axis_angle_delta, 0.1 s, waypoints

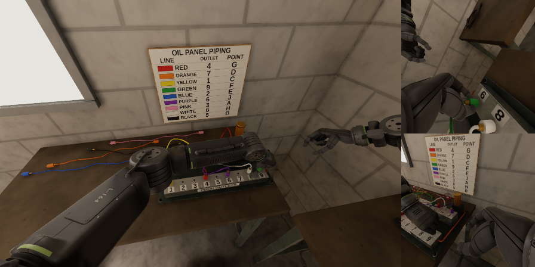R 491 -402 176, -17 56 -81, 96 28 0, 17, tips 12 19 104, 13 60 105, 6 37 62, -8 34 55, -18 33 50. L 485 -248 66, 28 4 -96, -6 100 2, 4, tips 11 -28 104, 14 -52 106, 6 -37 56, -8 -35 50, -18 -34 46. Base. Head 0 42. Camera 137 -4 570, 74 0 -67, 0 -100 0

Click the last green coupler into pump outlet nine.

right position: -0.1 0.0 0.1; gripper: 1.7; thumb: 0.0 0.0 0.0; index: 0.0 0.0 0.0; middle: 0.0 0.0 0.0; ring: 0.0 0.0 0.0; little: 0.0 0.0 -0.1
left position: -0.1 0.0 0.1; rotation: 0.96 -0.28 0.02 0.7; gripper: 1.4; thumb: 0.2 0.8 0.1; index: -0.1 -0.5 0.0; middle: 0.0 0.0 0.5; ring: 0.0 0.0 0.3; little: 0.0 0.1 0.2
head: -0.3 0.1
